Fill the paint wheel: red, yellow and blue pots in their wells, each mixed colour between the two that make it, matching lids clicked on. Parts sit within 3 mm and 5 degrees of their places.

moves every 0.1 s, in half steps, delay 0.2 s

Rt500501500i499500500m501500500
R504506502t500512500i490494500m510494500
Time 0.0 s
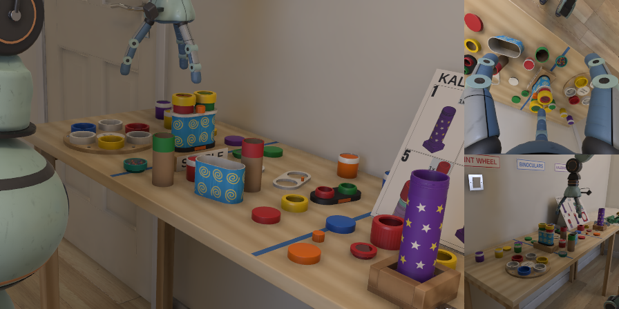C517 R471554552500600500432500573142t500418647i571541647m429541647e432432500

R511518507
R518530511500502500500t500511499i491495499m509495499
R523542515t500507499i491495499m509495499
R528550518500504500500t500506500i490495500m510495500
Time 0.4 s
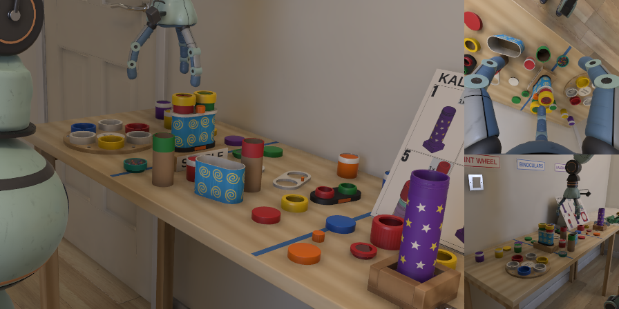C517 R473557553500600499432500573124t500430647i561535647m440535647e435434504

R531556518t500505500i490494500m510494500
R534560518502504499500t500506500i489494500m511494500
R531562518502506499500t500507500i491494500m509494500
R528562518t500508500i496497500m504497500
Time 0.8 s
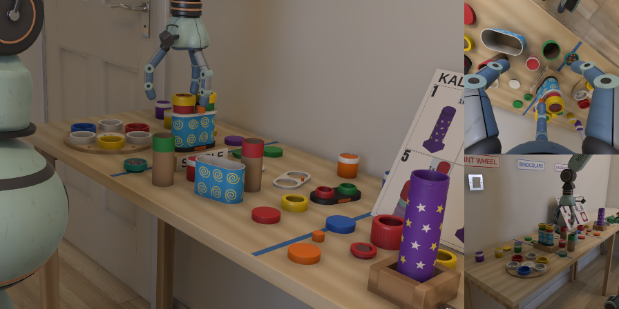C517 R479569557499600499434500575101t500438647i549528647m451528647e444440514

R527562516502502499500t500508500i497498500m503498500
R524560513502502499500t500508500
R519556510i486492498m514492498
R511546507502502499500t500502500i499500500m501500500
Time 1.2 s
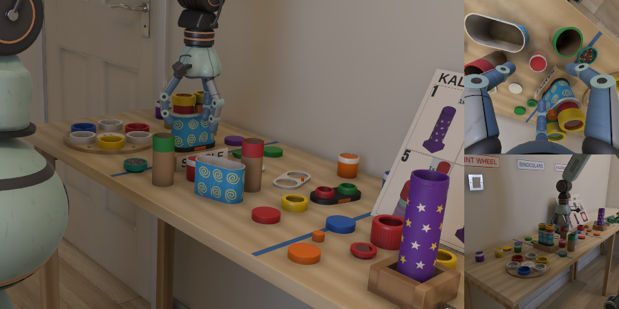C517 R485583561499600500436500577086t500447646i544525647m456525647e453449523

R504536502t500510499i490494499m510494499
R500522500t500501500i506503501m494503501
hold
hold
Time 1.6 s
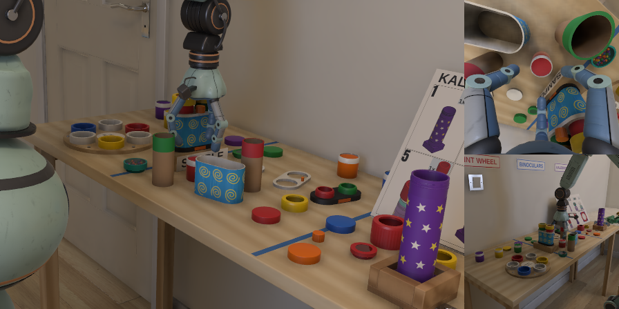C517 R487591562500600500437500577070t500455646i536521646m464521646e457454527

Ri503502500m497502500
Rt500501500i499500500m501500500
R500510500t500505500i496498500m504498500
R500524500497500500500
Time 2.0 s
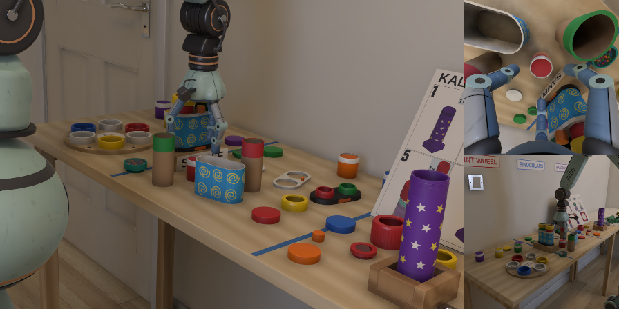C517 R487591562500600501437500577081t500451646i542524647m458524647e457454527

R500536500t500505500i496498500m504498500
R498540501t500505500i495498500m505498500
R500536500t500505500i495498500m505498500
R500528500t500505500i495497500m505497500
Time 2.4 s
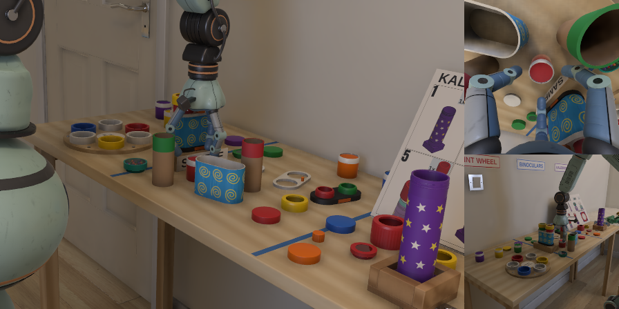C517 R487598562500600499437501577070t500457647i538522647m462522647e460459531

R500516500t500505500i496497500m504497500
Rt500505500i495497500m505497500
Rt500505500i495497500m505497500
Rt500505500i495497500m505497500
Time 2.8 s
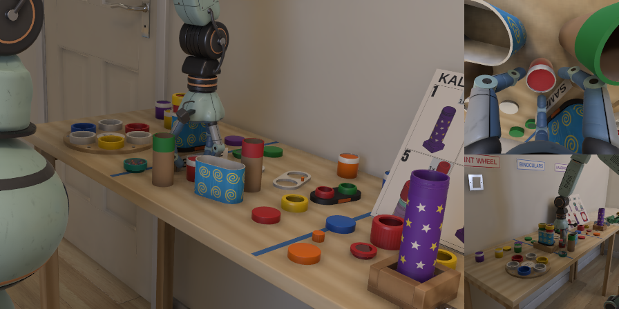C517 R487602562500600499437501577058t500464647i532519647m468519647e462462532

Rt500505500i495497500m505497500
Rt500501500i498499500m505497500
Rt500499500i500500499m505497500
Rm505497500
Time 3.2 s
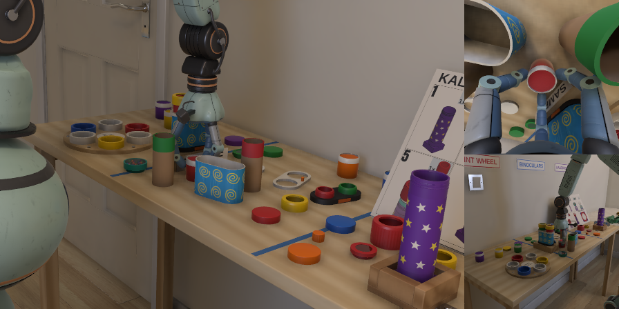C517 R487602562500600499437501577048t500467647i528517647m474515647e462462532

Rm505497500
Ri500499500m505497500
Rm505497500
Rm505497500
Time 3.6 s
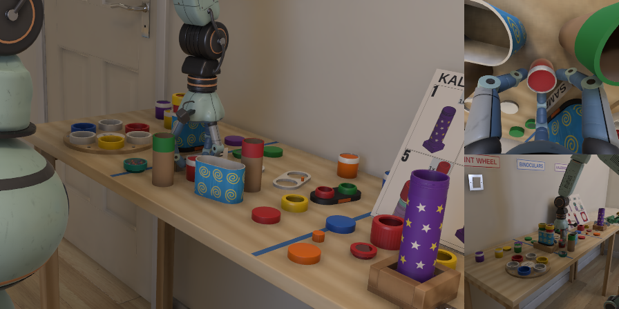C517 R487602562500600499437501577045t500466647i529517646m479512647e462462532

Rm505497500
Rm505497500
Rm505497500
Rm505497500
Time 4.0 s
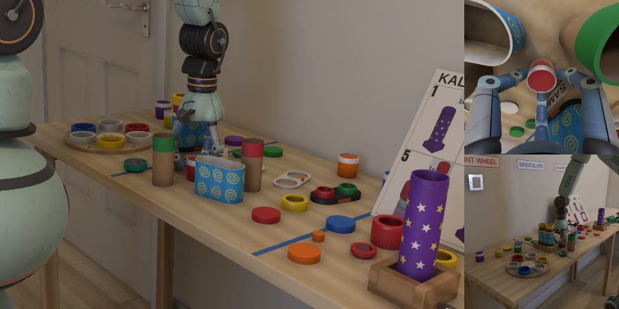C517 R487602562500600499437501577041t500466647i529517647m485509647e462462532

R500486500t500506498i493496498m507496496
R500462500t500515495i482490493m515491489
R500434500t500523491i473484487m522487483
R500410500t500522491i473483486m521488484
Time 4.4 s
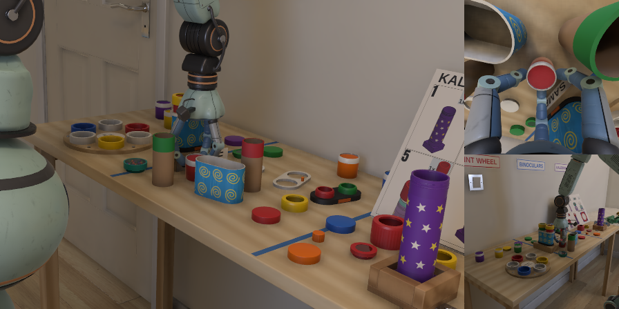C517 R487598562500600499437501577035t500468646i528516646m490506645e460459531

R498398501m520489486
R497394503t500521492
R493394511
R488398523i475482486
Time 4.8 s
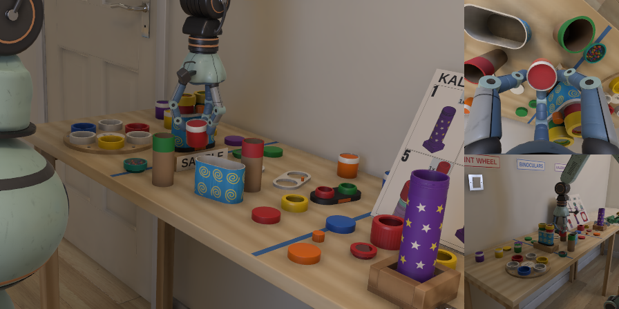C517 R486577562500600500437501577033t500469646i526517646m490505644e451446521

R477412544
R465430564
R457458579i476481487m520490487
R452482588
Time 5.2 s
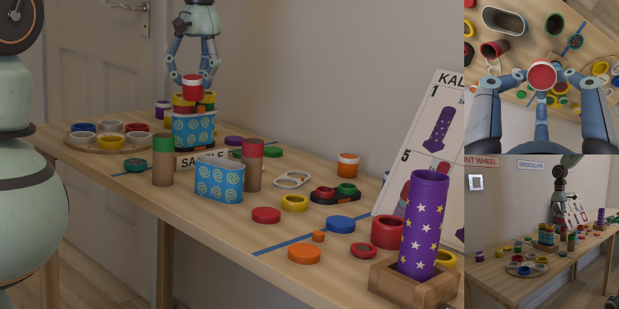C517 R481558571501600499437501577033t500469646i526517646m490505644e442440516

R449502594501500502500
R447516592
R447520592i476480486
R449522591
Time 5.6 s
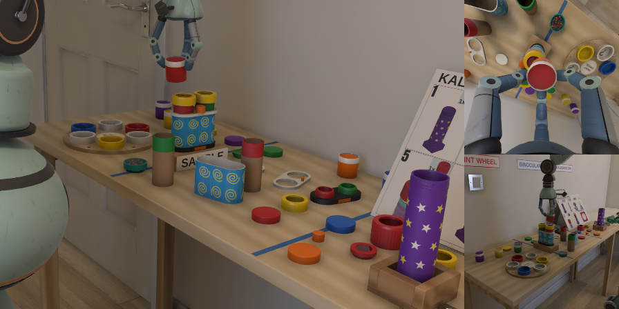C517 R470557591500600499437501577033t500469646i527516646m491505644e441445526

R449524591m519491488
R449524591
R449528588
R451536587
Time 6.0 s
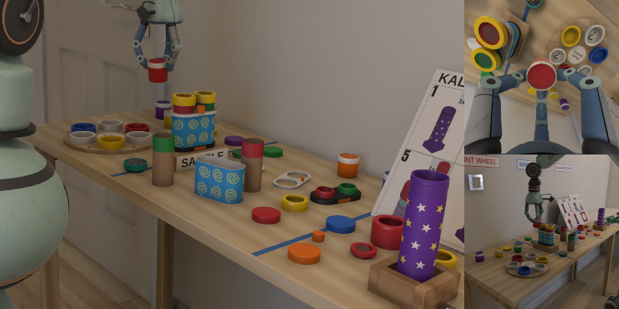C517 R459562611500600499437501577033t500469646i527516646m491505644e438455540

R457550579
R460564571
R469580556
R479588537i476479486m518492489
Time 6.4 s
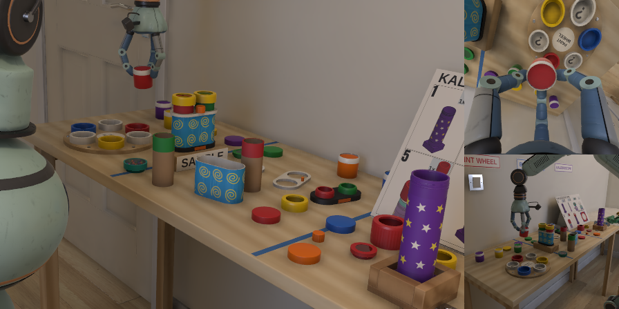C517 R449573629500600499437501577033t500469646i527516646m491505644e435469554

R490584519
R498566507
R501542502
R502516499
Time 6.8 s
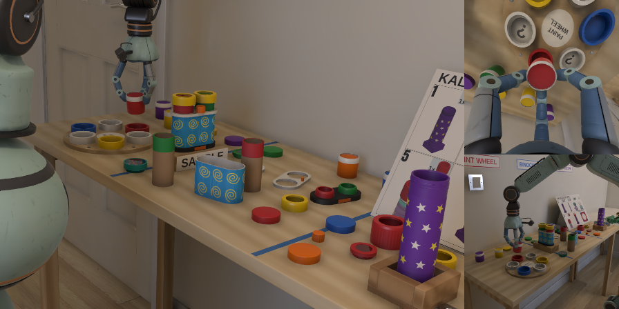C517 R446590635500600499437501577033t500469646i527516646m491505645e434482561

hold
hold
R502500499t500522491m517492490
R505502503
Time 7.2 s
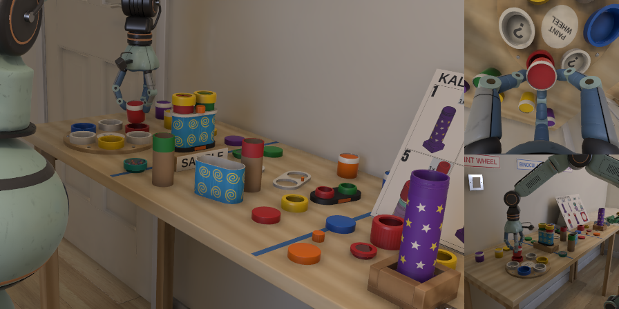C517 R446592634500600500437500577033t500469646i527516646m491505645e434483562

R509504508
R507508505
R503512503
R500516500i476479485m516493490
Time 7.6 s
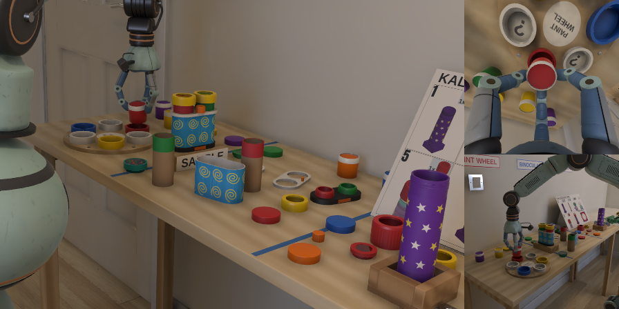C517 R447593635500600499437500577033t500469646i527516646m491505645e435485562

R500518500
R500522500
R500524500
R500524500m514493492
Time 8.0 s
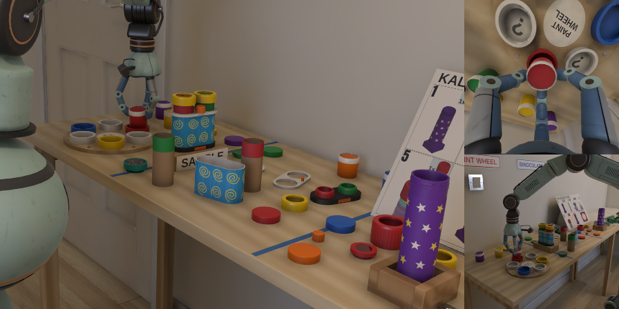C517 R447597635500600500437500577033t500469646i528515646m492506644e435487563

R501524502m511494494
R503516503
R501506502
hold
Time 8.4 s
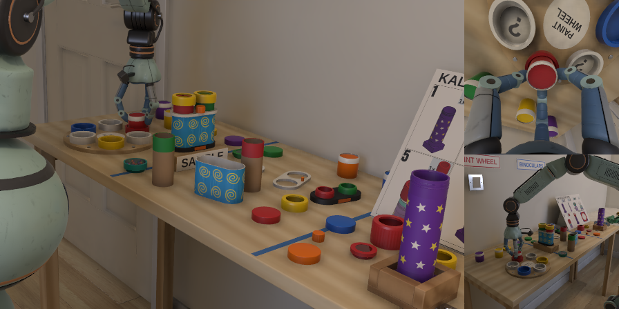C517 R447600635500600499437501577032t500470645i529515646m492506645e435489564

hold
R500504500t500511497i486489495m506496497
R500502500t500501500i499500500m501500500
Rt500498500i502501500m498501500
R500502500t500496500i504501500m497502499
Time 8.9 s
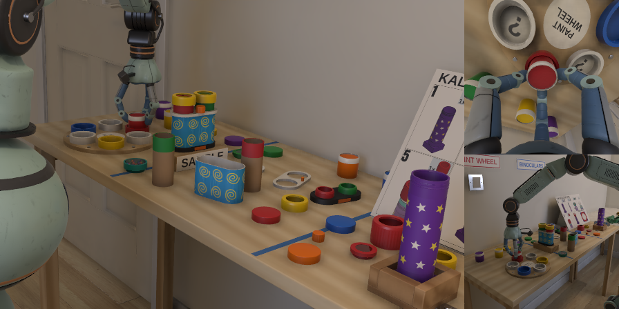C517 R447600635500600499437501577033t500469646i529516646m491506645e435489564

R500500500
Ri502500500
Rt500500499m495503501
R500496500t500502500i498499500m484509501
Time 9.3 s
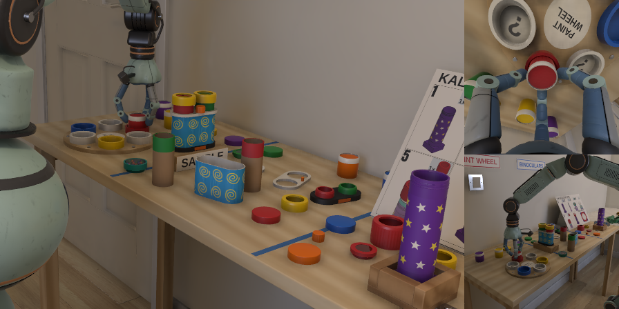C517 R447600635500600499437500577040t500465646i532517646m489507645e435489564

R500478500t500502501i496499501m484509502
R500458500501500502500
R499438498
R500430497
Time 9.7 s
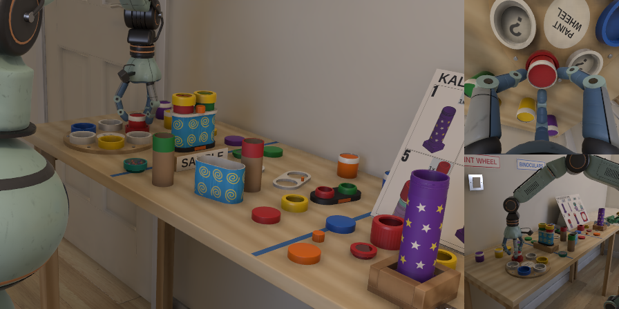C517 R447597636500600500437500577049t500466646i531517647m475515646e435486563

R500438500
R500456500t500499500m499500500
R500478500
R500494500m499500500
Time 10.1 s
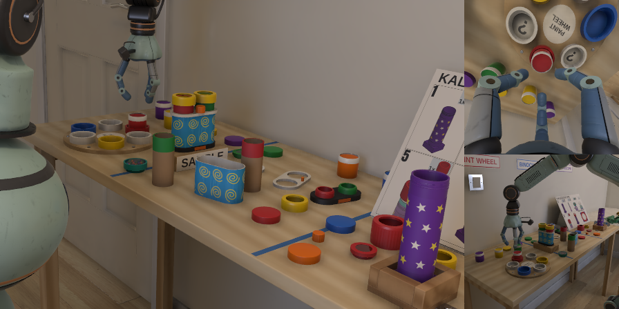C517 R447583635500600500437499577050t500467647i529516647m472517647e435478559

hold
hold
B501501500
B507505500
B517513500
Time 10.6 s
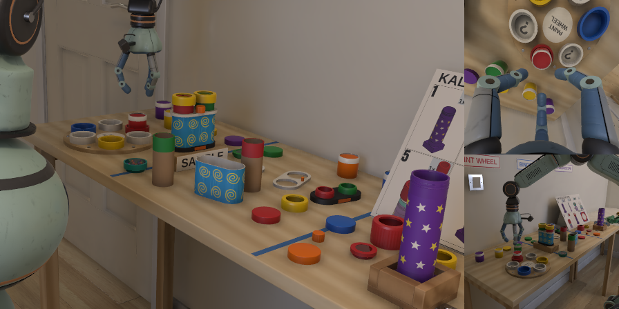C517 R447582635499600500437500577051t500466647i529516647m471517647e435478560

B527520500
R501506507500500500500 B536526500
B540530500
B539530500
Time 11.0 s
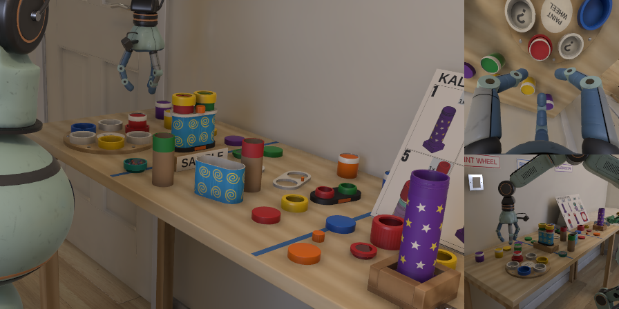C517 R449581646500600501437499577051t500466647i529516647m471517647e437478572

B535526500
B528521500
B518513500
B507505500
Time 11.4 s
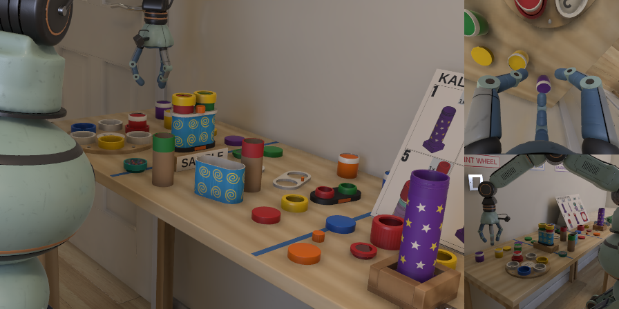C517 R453582667500600500437499577051t500466647i529516647m471517647e440478592

hold
hold
hold
hold
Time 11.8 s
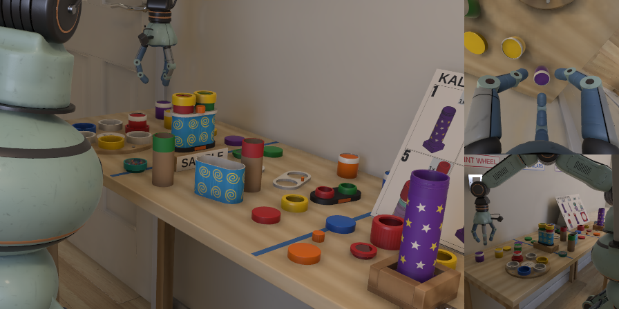C517 R453582670500600501437499577051t500466647i529516647m471517647e441478594

hold
hold
R511510485t500494500i505503500m495503500
R525522468t500491500i509505500m491505500
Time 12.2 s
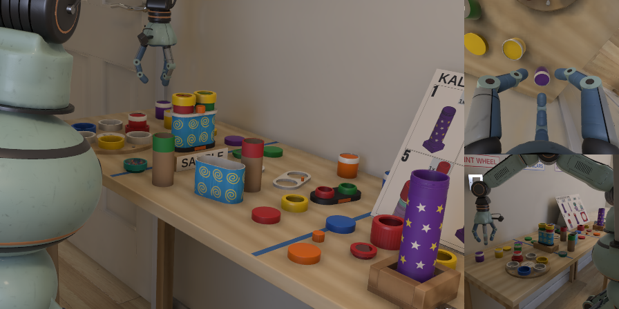C517 R453582670500600501437499577051t500466647i529516647m471517647e441478594

R538530452
R543534445
R538532452499500498500m498501500
R528524465t500499500
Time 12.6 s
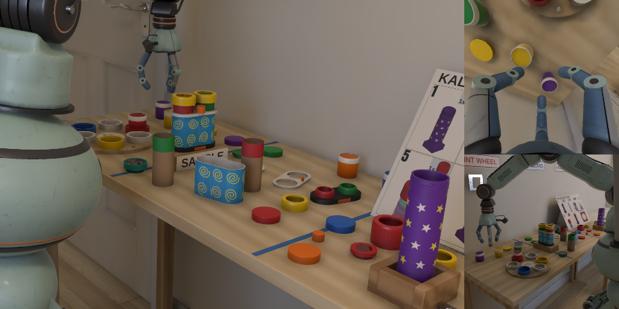C517 R460587662499600501437499577068t500458647i536521647m464521647e445475591

R514512483
hold
hold
hold
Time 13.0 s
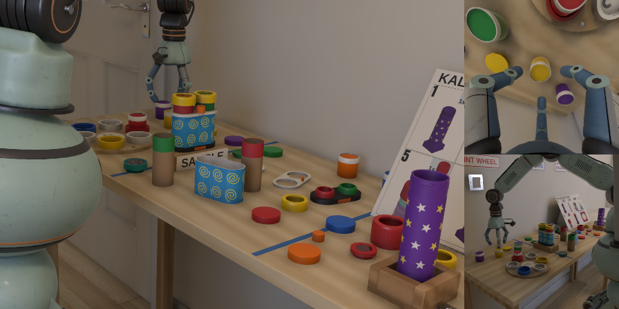C517 R465591656500600500437500577070t500457646i537521647m463522647e447474590

R500516500t500505500i495498500m504497500
R502532499
R503542500t500505500i495498500m504497500
R503542500t500505500i495497500m505498500
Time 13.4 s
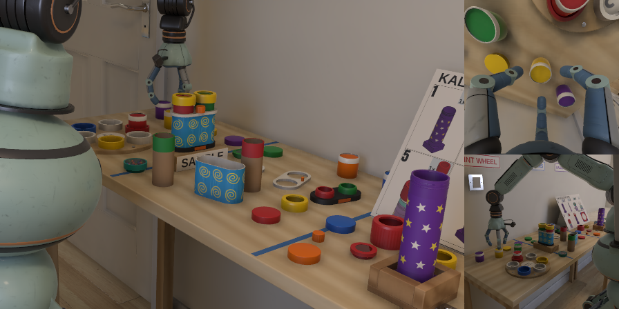C517 R465595656500600500437500577064t500460647i535520647m465520647e448476591

R502534499t500505500i495497500m505498500
R500524500t500505500i495497500m505498500
R500512500t500505500i495497500m504497500
Rt500505500i495497500m504497500
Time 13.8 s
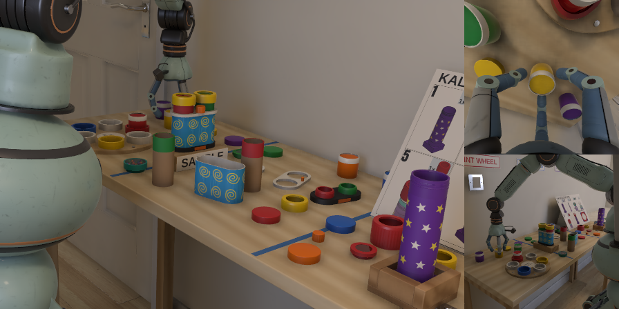C517 R465602656500600500437500577052t500466647i529517647m470517647e449481593

Rt500505500i495497500m504497500
Rt500505500i495497500m505497500
Rt500500499i499499500m505498500
Rt500504498i494496497m505497498
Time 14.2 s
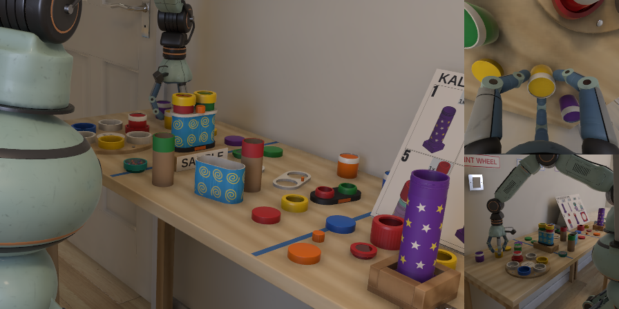C517 R465602656500600500437500577042t500471647i525515647m474515647e449481593

Rt500513495i484490492m515492493
Rt500520492i475486487m522487488
R500496500t500523491i472484485m526485486
R500478500m525485486
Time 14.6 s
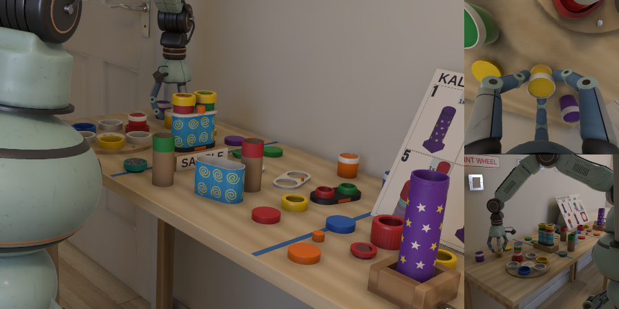C517 R465603656500600500437500577039t500472646i524514646m477514646e449481593

R500456500i474484485
R497438497
R491432487
R479438463
